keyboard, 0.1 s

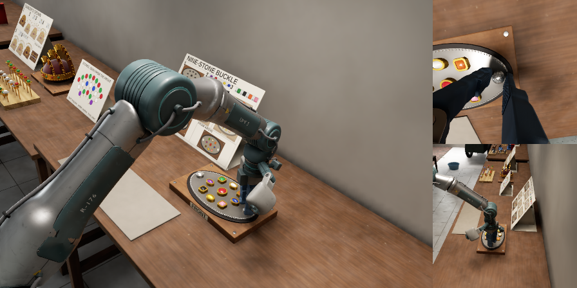R 145 726 807, 0 100 -2, 25 -2 -97, 26. Base. Camera 785, 4 54 84, 100 -7 0

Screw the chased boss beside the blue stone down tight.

> d1 f2 w1 q5
